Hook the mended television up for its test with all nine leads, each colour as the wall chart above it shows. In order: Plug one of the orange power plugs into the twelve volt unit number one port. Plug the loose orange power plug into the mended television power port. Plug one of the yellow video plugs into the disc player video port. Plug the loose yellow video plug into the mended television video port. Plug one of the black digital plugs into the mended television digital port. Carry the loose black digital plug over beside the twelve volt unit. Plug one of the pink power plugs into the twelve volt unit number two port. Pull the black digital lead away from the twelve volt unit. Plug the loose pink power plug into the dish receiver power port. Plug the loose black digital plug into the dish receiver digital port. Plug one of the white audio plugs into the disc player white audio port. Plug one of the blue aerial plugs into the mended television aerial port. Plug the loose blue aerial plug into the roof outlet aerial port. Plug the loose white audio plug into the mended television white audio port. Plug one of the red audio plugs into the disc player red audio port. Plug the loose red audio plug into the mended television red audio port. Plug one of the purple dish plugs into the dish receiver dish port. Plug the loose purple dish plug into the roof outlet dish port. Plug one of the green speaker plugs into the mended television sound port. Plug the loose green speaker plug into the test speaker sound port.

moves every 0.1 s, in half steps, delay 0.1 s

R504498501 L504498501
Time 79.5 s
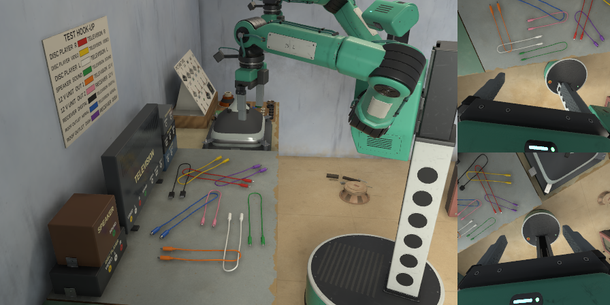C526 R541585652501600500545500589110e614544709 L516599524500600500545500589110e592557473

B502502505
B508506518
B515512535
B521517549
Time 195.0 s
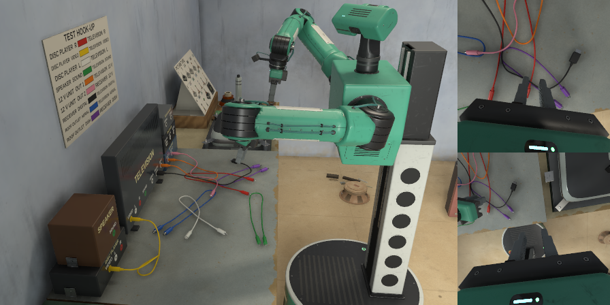C526 R542635651486599501512501599030e582572737 L507680604473596511539500592021e508600510

L470498462500440508504e500502500
L470498462500440508500e500502502
L468498463500440508500e499502504
L468498463498440508500e498504508
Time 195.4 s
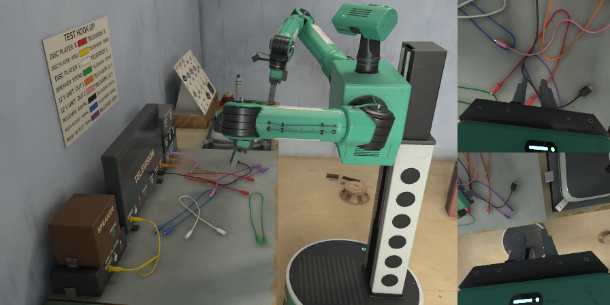C526 R542635651486599501512501599030e582572737 L500680595465594497493500600025e508600509

L470500462496440507500e497506512
L470502462496440509500e497506514
L468502461496438509503e497506514
L470502462494438507500
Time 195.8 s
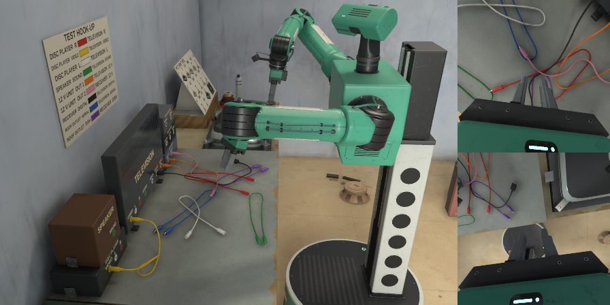C526 R542635651486599501512501599030e582572737 L493680587465591479449500586025e508600511

L470504464494440507500
L472508464495442505500
L474510465493444504500
L480510472493454504500e496510516
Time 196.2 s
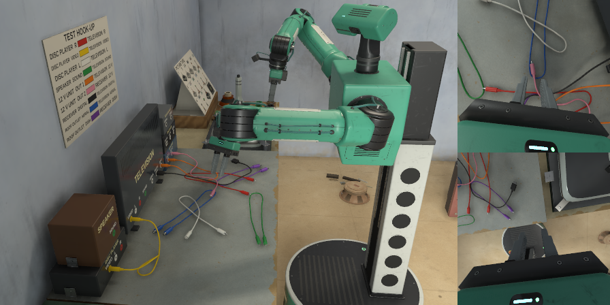C526 R542635651486599501512501599030e582572737 L486682579476589461415500553028e507603513

L488510483495468503500
L494504492500484502500
hold
hold
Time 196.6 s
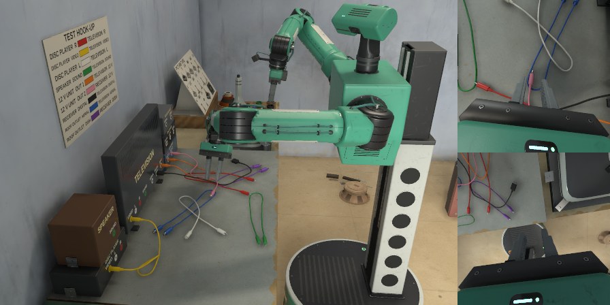C526 R542635651486599501512501599030e582572737 L482684575485587452405500530028e506605515

L502498499
L503502497
L502524492
L501546486502502499500
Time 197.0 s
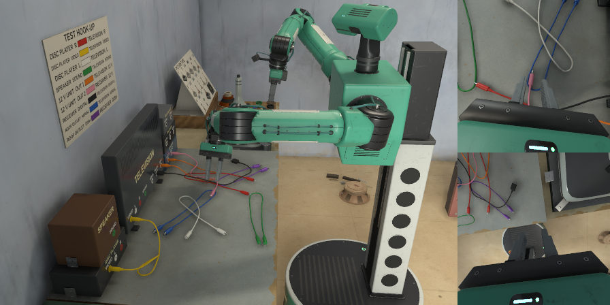C526 R542635651486599501512501599030e582572737 L482685575485587453405500530028e506605515

L501552486
L502548490502500499500
L501534496
L500520498
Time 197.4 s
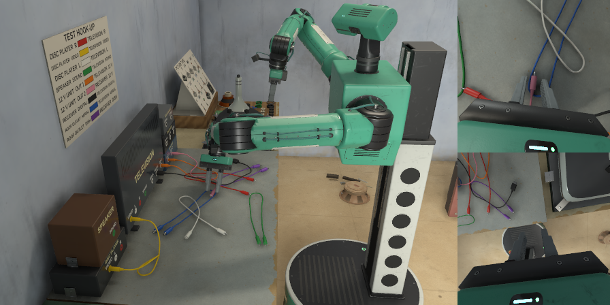C526 R542635651486599501512501599030e582572737 L482695573486588454405501531028e506612513

L500508498
L502502499
hold
L502502499500502500472
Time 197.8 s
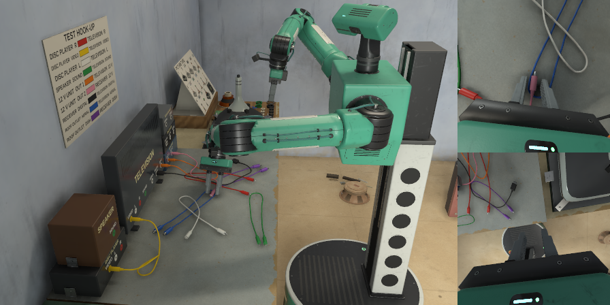C526 R543635651486599501512501599030e582572737 L482697573486588454405500530028e506614514

hold
hold
hold
hold
